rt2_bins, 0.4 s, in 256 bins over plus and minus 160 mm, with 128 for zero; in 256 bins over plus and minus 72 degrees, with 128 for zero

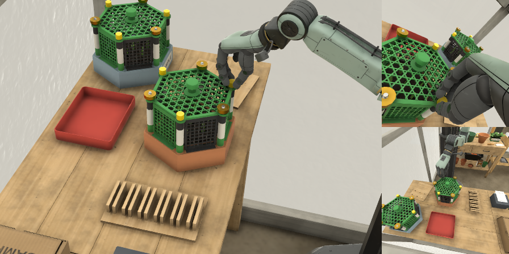R 263 -424 187, 4 -6 -100, 22 -97 7, 6, tips 19 42 148, 31 66 149, 8 69 148, -13 52 67. Camera 1018 432 1038, -44 -60 -67, -82 57 3

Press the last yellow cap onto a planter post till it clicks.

0 128 128 123 128 128 128 255 128 128 128 128 128 128 128 128 128 128 128 128
